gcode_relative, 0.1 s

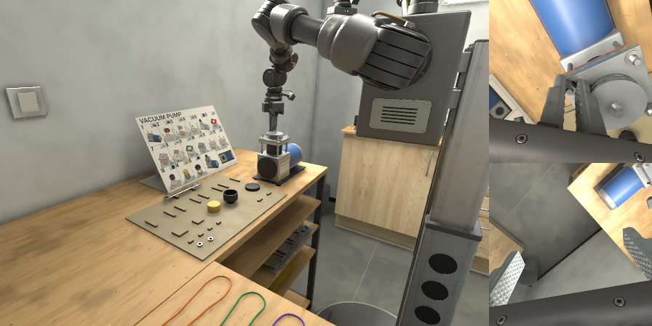R 338 -302 532, 0 0 -100, 53 85 1, 110. L 507 -88 193, 1 0 -100, -74 67 0, 12. Base. Camera -8 886 444, 53 -78 -34, -83 -56 0

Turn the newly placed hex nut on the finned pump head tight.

T2 G91 G1 X0.7 Y0.2 Z-0.1 A0.0 B-0.1 C-0.3 S27.2
